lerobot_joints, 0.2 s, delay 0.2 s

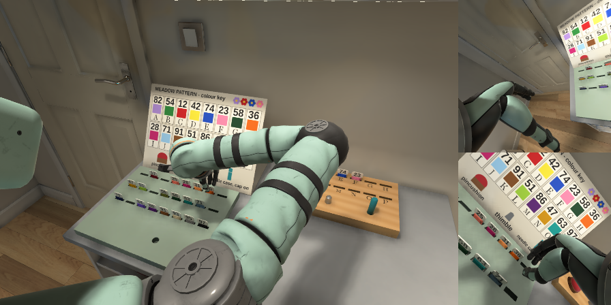R joints 94 76 -87 121 84 -99 138, 531 -267 88, 1 -1 -100, 83 -56 1, 14, tips 13 26 104, 20 53 105, 6 52 105. L joints 149 70 -95 121 -115 103 -122, 447 123 344, 0 1 -100, -98 -19 0, 81, tips 13 10 103, 18 -89 104, 3 -90 105. Torso joints 163. Base. Camera -72 -242 639, 80 -12 -59, -18 -98 -5
{"right_j1.pos": 94.5, "right_j2.pos": 75.6, "right_j3.pos": -87.0, "right_j4.pos": 121.5, "right_j5.pos": 83.7, "right_j6.pos": -99.4, "right_j7.pos": 138.3, "right_grip.pos": 17, "right_thumb_x.pos": 12.8, "right_thumb_y.pos": 26.0, "right_thumb_z.pos": 104.5, "right_index_x.pos": 19.8, "right_index_y.pos": 52.7, "right_index_z.pos": 105.4, "right_middle_x.pos": 5.8, "right_middle_y.pos": 52.4, "right_middle_z.pos": 105.2, "left_j1.pos": 148.8, "left_j2.pos": 70.0, "left_j3.pos": -94.7, "left_j4.pos": 121.1, "left_j5.pos": -114.5, "left_j6.pos": 102.9, "left_j7.pos": -122.5, "left_grip.pos": 100, "left_thumb_x.pos": 12.7, "left_thumb_y.pos": 10.3, "left_thumb_z.pos": 103.3, "left_index_x.pos": 17.8, "left_index_y.pos": -89.0, "left_index_z.pos": 104.3, "left_middle_x.pos": 3.4, "left_middle_y.pos": -89.5, "left_middle_z.pos": 105.3, "t1.pos": 162.8, "forward.pos": 0.0, "left.pos": 0.0, "turn_left.pos": 0.0}

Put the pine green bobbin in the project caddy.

{"right_j1.pos": 99.4, "right_j2.pos": 59.5, "right_j3.pos": -89.0, "right_j4.pos": 112.0, "right_j5.pos": 89.7, "right_j6.pos": -104.7, "right_j7.pos": 146.0, "right_grip.pos": 17, "right_thumb_x.pos": 13.2, "right_thumb_y.pos": 26.5, "right_thumb_z.pos": 104.5, "right_index_x.pos": 19.8, "right_index_y.pos": 52.8, "right_index_z.pos": 105.4, "right_middle_x.pos": 6.2, "right_middle_y.pos": 52.7, "right_middle_z.pos": 105.2, "left_j1.pos": 148.9, "left_j2.pos": 70.0, "left_j3.pos": -94.6, "left_j4.pos": 121.2, "left_j5.pos": -114.5, "left_j6.pos": 102.9, "left_j7.pos": -122.5, "left_grip.pos": 100, "left_thumb_x.pos": 12.7, "left_thumb_y.pos": 10.3, "left_thumb_z.pos": 103.3, "left_index_x.pos": 17.8, "left_index_y.pos": -89.0, "left_index_z.pos": 104.3, "left_middle_x.pos": 3.4, "left_middle_y.pos": -89.5, "left_middle_z.pos": 105.3, "t1.pos": 162.6, "forward.pos": 0.0, "left.pos": 0.0, "turn_left.pos": 0.0}
